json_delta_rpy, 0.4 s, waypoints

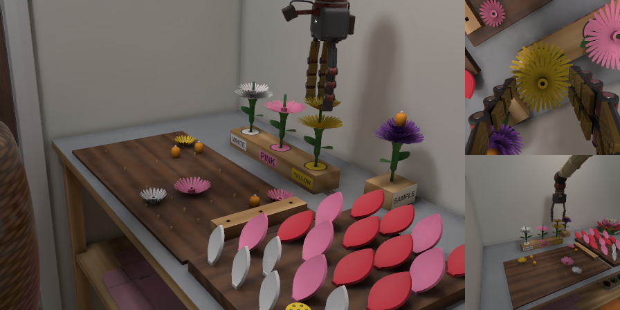R 759 -249 197, 0 0 -100, 72 69 0, 67. Camera -208 -734 489, 75 55 -37, 60 -80 3

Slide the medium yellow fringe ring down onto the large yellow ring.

{"arm": {"position": {"x": -1.8, "y": -0.6, "z": -21.2}, "grip": 0.50}}
